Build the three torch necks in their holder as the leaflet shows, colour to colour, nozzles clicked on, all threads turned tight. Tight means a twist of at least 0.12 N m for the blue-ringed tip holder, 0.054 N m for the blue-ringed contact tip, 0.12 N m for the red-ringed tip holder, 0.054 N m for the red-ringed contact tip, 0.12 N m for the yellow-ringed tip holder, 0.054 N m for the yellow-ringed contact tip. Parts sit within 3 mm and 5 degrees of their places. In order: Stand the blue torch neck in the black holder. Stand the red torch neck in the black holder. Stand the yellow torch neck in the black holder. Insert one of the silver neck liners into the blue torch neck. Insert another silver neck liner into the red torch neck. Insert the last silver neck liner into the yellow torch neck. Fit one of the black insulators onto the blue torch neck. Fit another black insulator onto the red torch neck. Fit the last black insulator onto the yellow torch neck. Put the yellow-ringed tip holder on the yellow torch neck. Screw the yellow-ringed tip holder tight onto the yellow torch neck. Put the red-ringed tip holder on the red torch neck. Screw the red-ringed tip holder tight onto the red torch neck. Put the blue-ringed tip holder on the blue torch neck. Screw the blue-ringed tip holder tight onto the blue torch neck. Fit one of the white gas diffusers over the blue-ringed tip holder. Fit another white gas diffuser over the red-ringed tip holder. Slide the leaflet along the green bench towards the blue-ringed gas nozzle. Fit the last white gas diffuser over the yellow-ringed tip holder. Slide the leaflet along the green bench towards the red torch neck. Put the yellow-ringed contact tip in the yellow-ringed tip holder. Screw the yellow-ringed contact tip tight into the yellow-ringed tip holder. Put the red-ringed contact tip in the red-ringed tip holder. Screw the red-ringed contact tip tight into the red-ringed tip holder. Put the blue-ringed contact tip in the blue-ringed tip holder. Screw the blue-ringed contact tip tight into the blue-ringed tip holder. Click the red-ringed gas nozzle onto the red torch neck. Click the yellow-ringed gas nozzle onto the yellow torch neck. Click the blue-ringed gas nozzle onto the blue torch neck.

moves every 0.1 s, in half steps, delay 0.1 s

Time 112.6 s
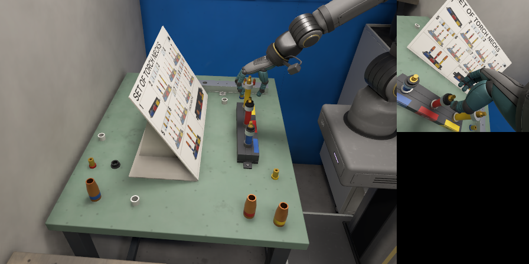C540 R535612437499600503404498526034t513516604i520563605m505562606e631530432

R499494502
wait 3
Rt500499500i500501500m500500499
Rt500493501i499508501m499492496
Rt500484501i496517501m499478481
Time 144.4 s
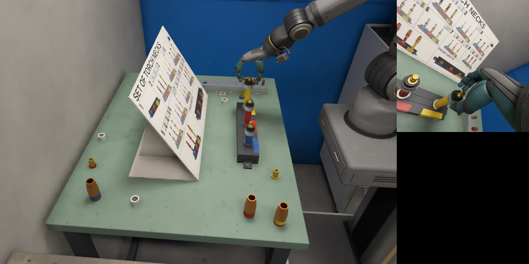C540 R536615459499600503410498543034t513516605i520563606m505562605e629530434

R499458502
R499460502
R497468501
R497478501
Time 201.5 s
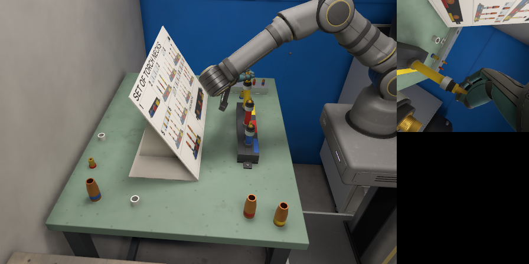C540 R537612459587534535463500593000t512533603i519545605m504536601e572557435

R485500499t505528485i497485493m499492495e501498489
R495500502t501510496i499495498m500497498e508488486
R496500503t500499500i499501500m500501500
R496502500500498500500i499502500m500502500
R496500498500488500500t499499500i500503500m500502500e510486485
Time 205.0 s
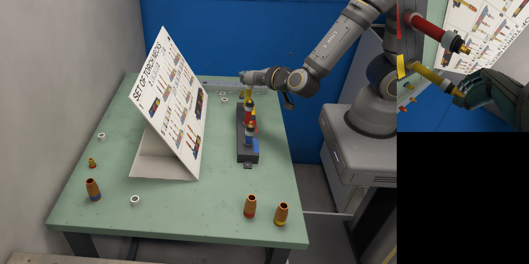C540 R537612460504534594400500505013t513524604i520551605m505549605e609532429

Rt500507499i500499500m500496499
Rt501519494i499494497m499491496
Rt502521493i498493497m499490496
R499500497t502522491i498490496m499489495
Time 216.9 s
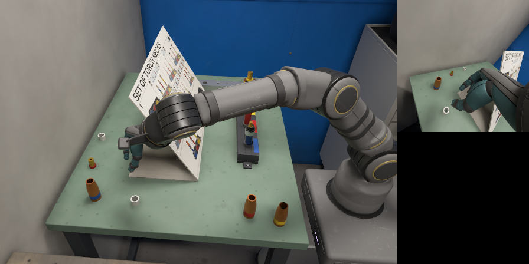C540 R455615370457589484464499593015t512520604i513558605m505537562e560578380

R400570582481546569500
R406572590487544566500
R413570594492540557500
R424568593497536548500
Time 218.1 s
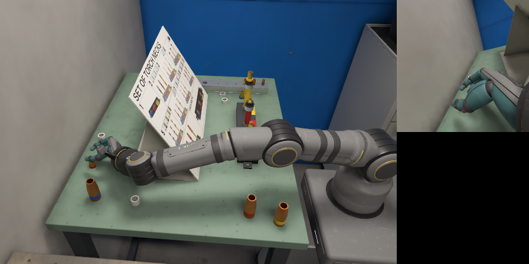C540 R423641403410542508509500600015t512520604i513558605m505537562e541611379

hold
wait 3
R502500501
hold
hold
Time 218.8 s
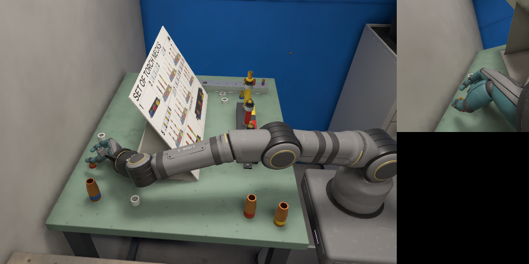C540 R423642403410542508509500600015t512520604i513558605m505537562e541612379

R502498501
hold
hold
hold
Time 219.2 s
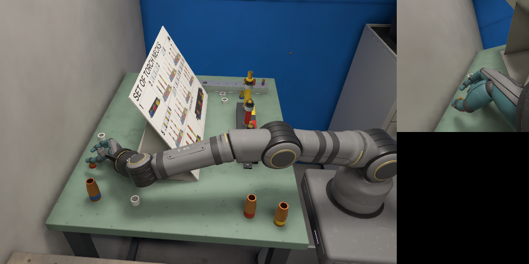C540 R423642403410542508509500600015t512520604i513558605m505537562e541611379

R499514502498502499500
R497528501
R497536501
R500530500
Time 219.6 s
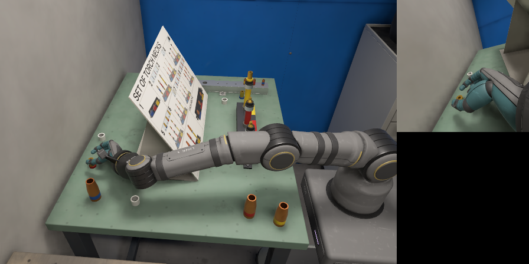C540 R423645403410543508509500600015t512520604i513558605m505537562e541614379

R500518500
hold
hold
hold
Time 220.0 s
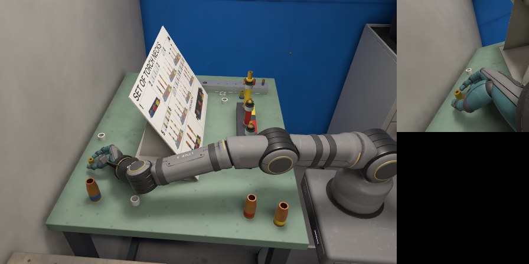C540 R423648403410543508509500600015t512520604i513558605m505537562e540616379

hold
Rt500505500i500496500
hold
Rt500505500i500496500
Rt500504500i500496500
Rt500504500i500496500
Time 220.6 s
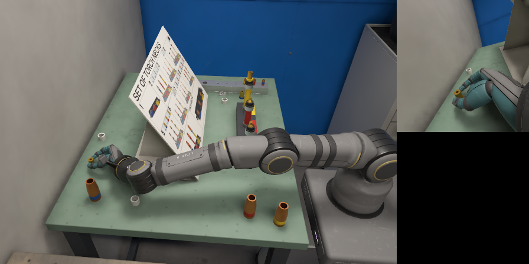C540 R423648403410543508509500600008t513525604i513555605m505537562e540616379

Rt500504500i500496500
Rt500504500i500495500
Rt500502499i500497499
Rt501505498i501495498m500500498
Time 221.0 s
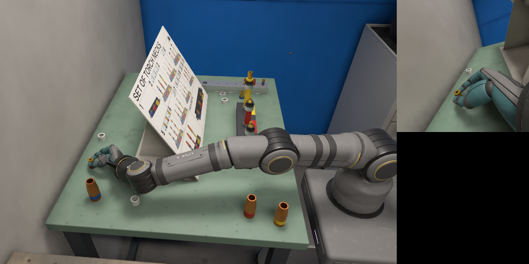C540 R423648403410543508509500600004t513528605i513551606m505537562e540616379

Rm500500497
R502488501t501507499i501494499
R502464501m500500497
R506430497
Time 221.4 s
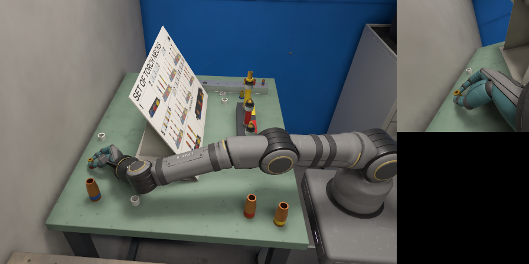C540 R423647403410543508509500600003t513528604i513551605m505537560e541615379

R514394487500502500500t500506498i501494498m500500497
R529370472500504500500
R546358452500508500500e535404485
R567362436500512500500e548398478
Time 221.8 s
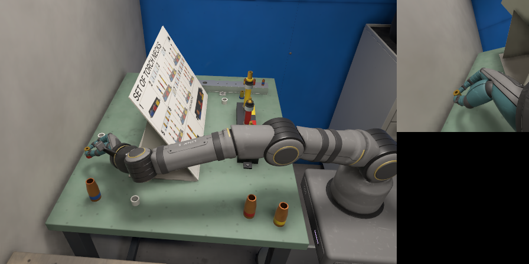C540 R426627399410543510511500599003t512528604i513550605m505537557e544602378

R586370422500514500500e556400472
R602384417500516500500
R615398414500516500500
R629412422500514500500
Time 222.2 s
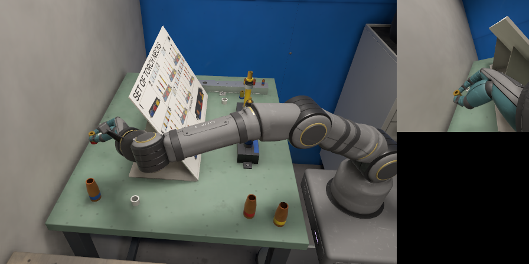C540 R439609388411542516518500598003t512528604i513550605m505537556e555586373

R642428432500512500500
R639448450e608416490
R618470475501504498500e607434474
R595486497501500498500e603454461
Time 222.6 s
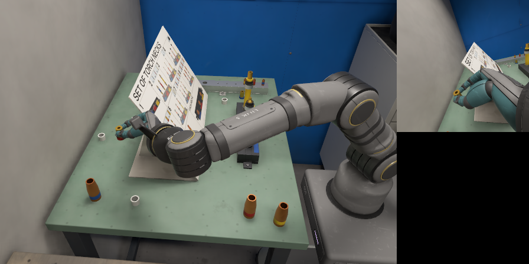C540 R462598376412542521523500597003t512528604i513550605m505537556e572571370

R579494509499498497500e598468458
R576498514498498499500e593476464
R573504521498496499500e591482467
R570514531498496499500e588488468
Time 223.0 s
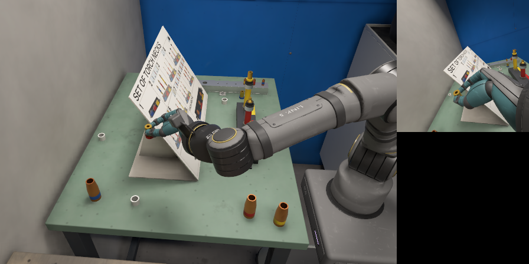C540 R477597377411542519521499598003t512528604i513550605m505537556e588566364

R567518541498494499500e587494470
R566520545498494499500e585500473
R572534560500492500500t502506498m500500499e590510465
R580556580500490500500e592526448
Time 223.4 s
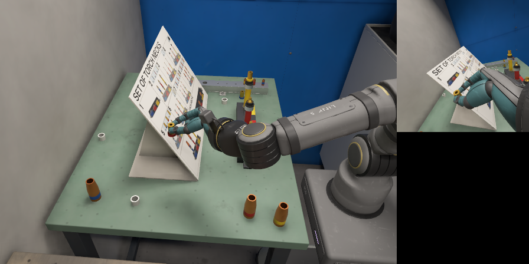C540 R486600383411543516517500598003t512528604i513550605m505537556e602566359

R581576594500488500500e580544425
R570586593497490501500e549562406
R552590576499492502500e512574399
R533590557500496500500e482580404
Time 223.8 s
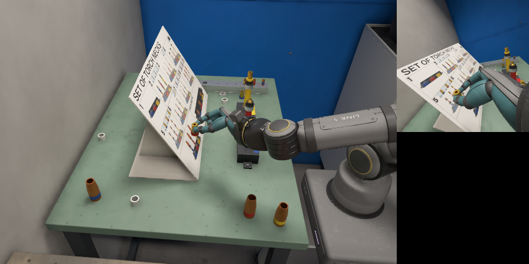C540 R500614398410542509510500599003t513528604i513550605m505537556e612575345

R518584537e468576421
R510572524e466564441
R504552514e475546462
R502530505
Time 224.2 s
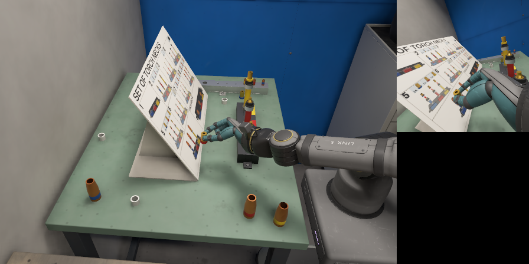C540 R503627403410542509509500600003t513528604i513550605m505537556e607587333

hold
hold
hold
hold
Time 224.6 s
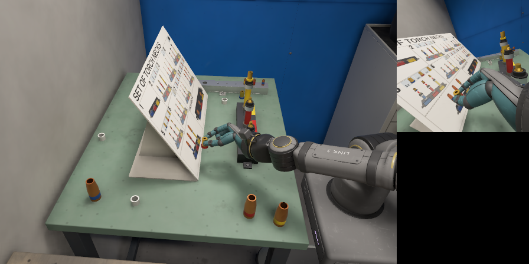C540 R503628403410542509509500600003t513528604i513550605m505537556e606588332

hold
hold
R496500503
hold
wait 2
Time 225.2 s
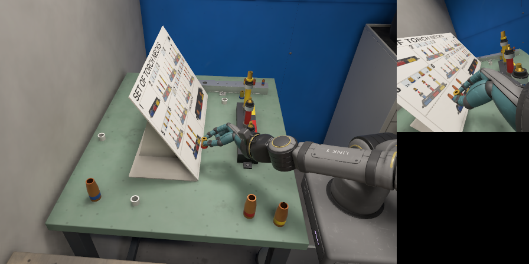C540 R502628403410542509509500600003t513528604i513550605m505537556e606588332

hold
R499496502
R499484502e500484500
R499468502e500468500
R499452502e500450500
R499438502t500506499e503438504
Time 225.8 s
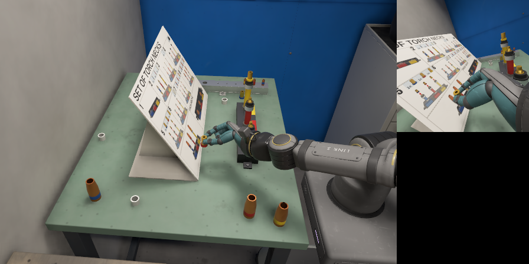C540 R502624403410542508509500600003t513528604i513550605m505537556e606583332

R499432502e503434506
R499436502e503438504
R499440502e501442503
R499444502e500446500
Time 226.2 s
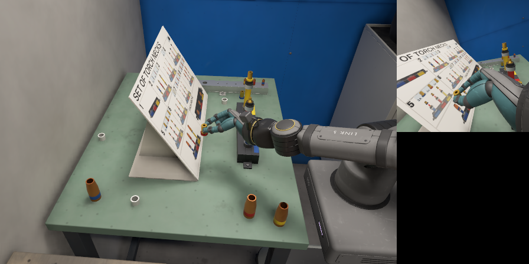C540 R502613403410543509509500600003t513528605i513550605m505537556e607573333

R499444502e500446500
R499446502e498446499
R498446504e498446499
R498448504e498446499
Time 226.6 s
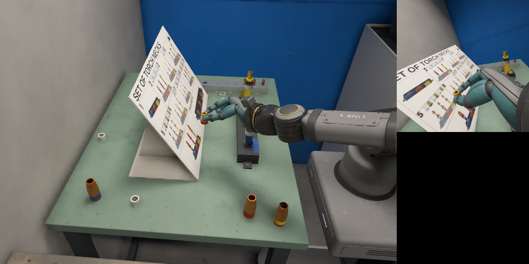C540 R502604403410542508509500600003t513528605i513550605m505537556e607564333

R501456503e496454495
R499470502e495466493
Re495484493
hold
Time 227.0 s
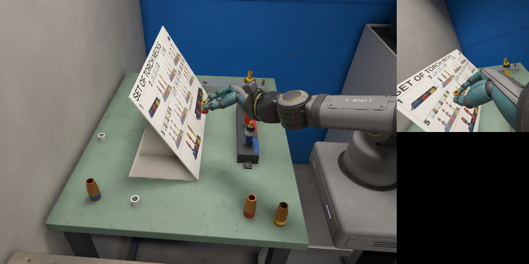C540 R502598403410542509509500600003t513528605i513550605m505537556e606558332

R499498502
hold
hold
hold
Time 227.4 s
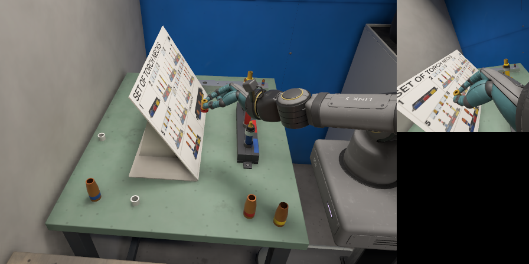C540 R502598403410542509509500600003t513528605i513550605m505537556e606558332

B496500500
B483500500
B469500500
B461500500
B466500500
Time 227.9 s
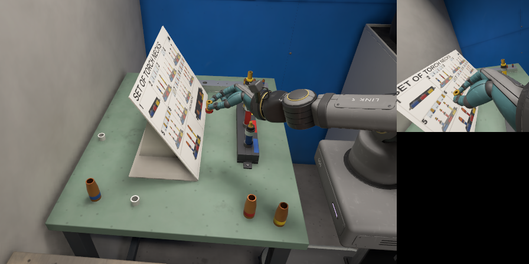C540 R513598402410542509509500600003t513528605i513550605m505537556e616557331

B480500500
B494494500
B500482500
B500466500
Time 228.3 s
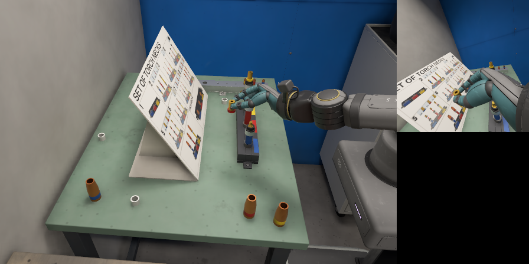C540 R517598402410542509509500600003t513528605i513550605m505537556e621557334

B500453500
B500443501
B500438501
B499438501
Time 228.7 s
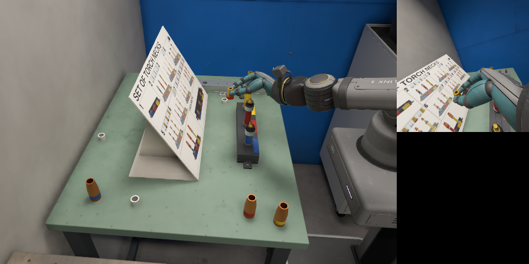C540 R520598425410542508509500600003t513528605i513550605m505537556e623557355

B499443500
B499452500
B500464500
B500480501
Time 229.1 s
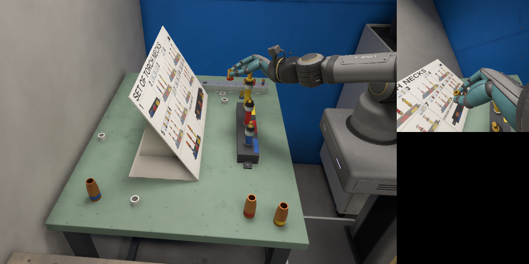C540 R521598444410542508509500600003t513528605i513550605m505537556e625557375

hold
hold
hold
hold
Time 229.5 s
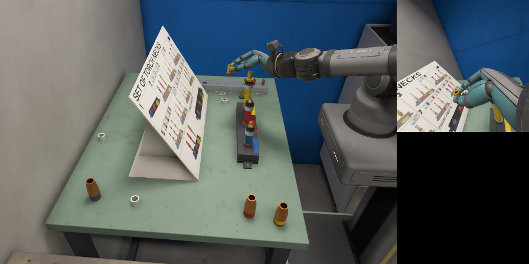C540 R522598446410542508509500600003t513528605i513550605m505537556e625557376

R498500499
R497500480
R493504455
R490520422e527520488
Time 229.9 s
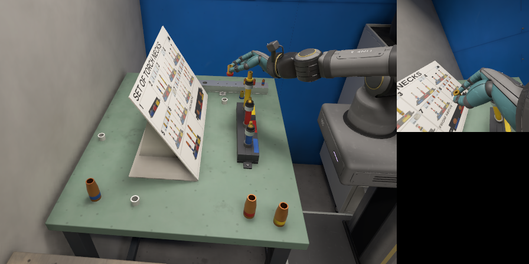C540 R521598444410542508509500600003t513528605i513550605m505537556e627557377

R486538392e528544474
R484560371e526572460
R482578358e522592455
R483594359e518610455
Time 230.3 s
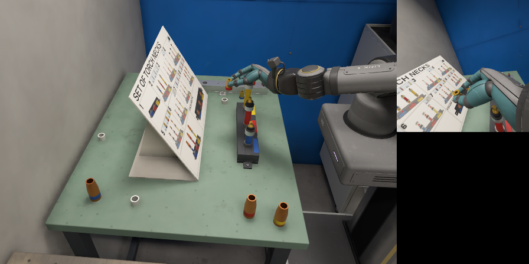C540 R519606424410542509509500600003t513528605i513550605m505537556e631567371

R485604364e515620460
R485610380e506628469
R487612398e504626480
R490608422
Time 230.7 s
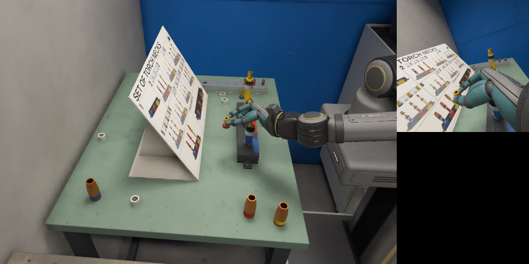C540 R517621405410542509509500600003t513528605i513550605m505537556e633588365

R493602442
R495588463e498588504
R496576477
R497558489
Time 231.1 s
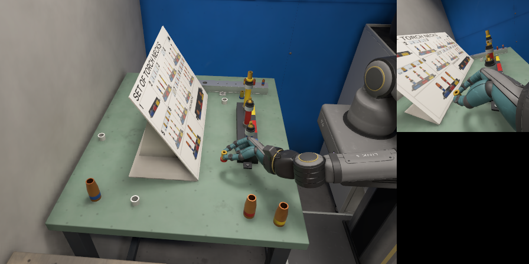C540 R515638395410542509509500600003t513528605i513550605m505537556e632604365

R497540496
R497522501
R499510502
hold
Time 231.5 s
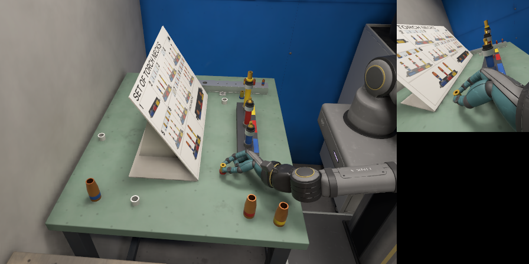C540 R515645394410542508509500600003t513528605i513550605m505537556e632607366

hold
R499500502
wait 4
R496502503499500490500
R492506502498500483500
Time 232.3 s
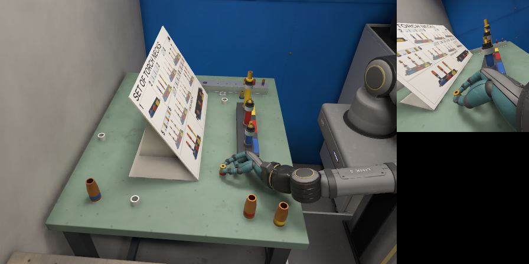C540 R515645394410543508509500600003t513528605i513550605m505537556e631607366

R492510502498500483500
R495510502500500488500
R497508501
R499504502
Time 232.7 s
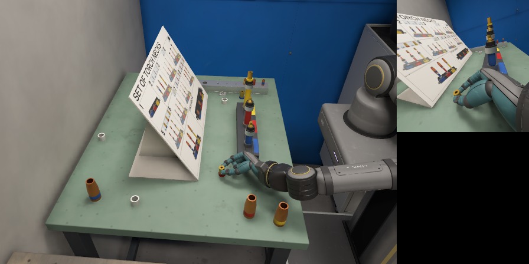C540 R514647394414550508509500600003t513528605i513550605m505537556e628603365

hold
hold
hold
Rt500503499i500498499
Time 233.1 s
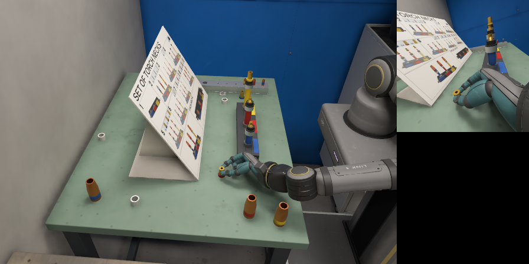C540 R514647394414550508509500600003t513528605i513550605m505537556e628603365

R499500502t500501500i500499500
Rt500499500i500501500
Rt500498500i500501500
Rt500498500i500502500
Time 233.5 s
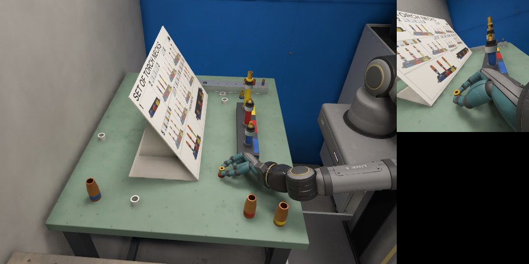C540 R514647394414550508509500600005t513527605i513552605m505537556e628603365

Rt500497500i500503500
Rt500493500i500507500m500500502
Ri500505500m500499503
Rm500498504
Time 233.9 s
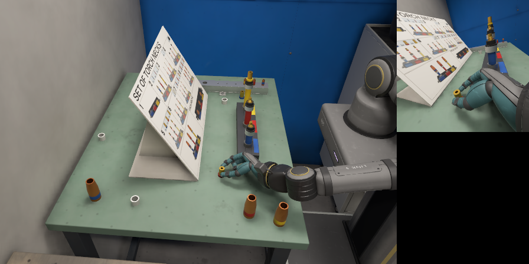C540 R514647394414550508509500600013t513521605i513558605m505536557e628603365

Rm500500505
hold
Rm500501502
R499490502m500501501
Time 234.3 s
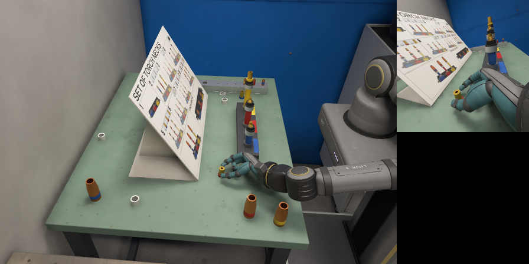C540 R514647394414550508509500600015t513520605i513558606m505536562e628603365

R499474502
R499462502
R499460502
R499470502
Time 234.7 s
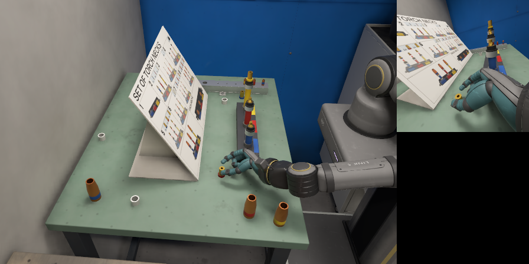C540 R514643394414550508509500600015t513520605i513558606m505537562e629600365

R499482502
hold
hold
hold
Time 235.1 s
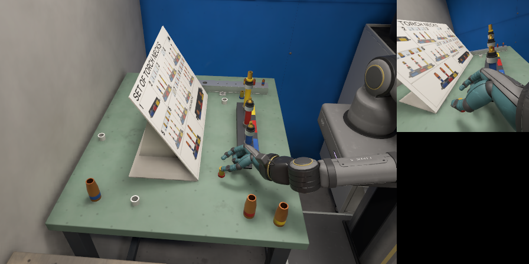C540 R514640394414550508509500600015t513520605i513558606m505537562e629599364

hold
Ri500502500m500500501
Rt500493501i500509502m499501510
Rt500483501i502518501m498509527
Rt500474499i504525499m498531539
Rt500476497i505521497m500548532
Ri505513497m502540516
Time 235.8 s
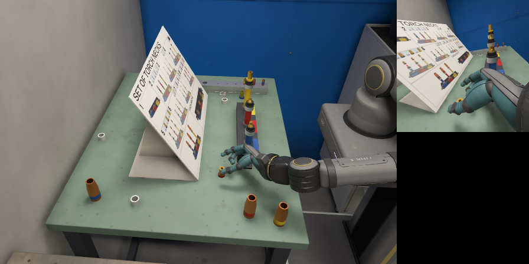C540 R514640394414550508509500600054t513500606i516580606m503553597e629599364

Rm502525502
Rm501511499
hold
Rm500503500
